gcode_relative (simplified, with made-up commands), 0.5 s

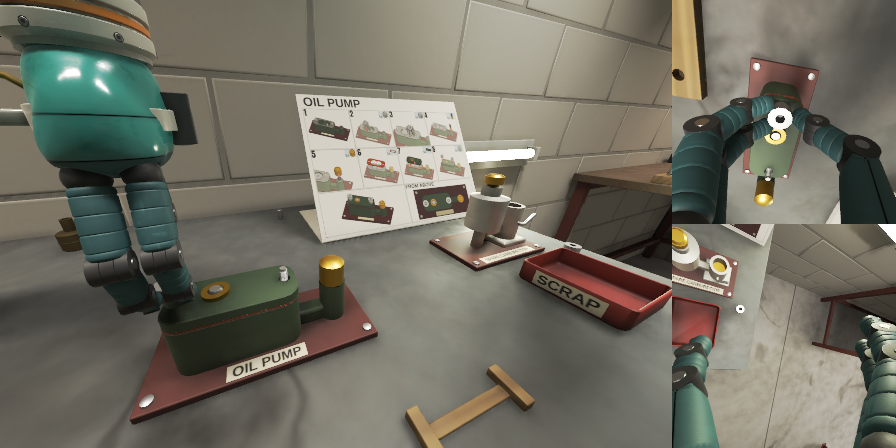R 474 -409 1134, 53 -20 -82, 52 -70 50, 126, tips 0 -75 146, 12 74 147, -12 74 147. L 350 133 912, 0 1 -100, 88 47 1, 15, tips 0 15 146, 12 -16 147, -12 -17 147. Base. Camera 198 -1 1023, 92 -1 -39, -2 -100 0

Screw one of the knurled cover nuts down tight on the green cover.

T2 G91 G1 X0.4 Y-1.2 Z0.1 A-0.1 B0.3 C-35.3 S0.0
T2 M100 (thumb) 0.0 -14.3 -8.1
T2 M100 (index) 0.0 12.7 -4.8
T2 M100 (middle) 0.0 14.1 -5.1
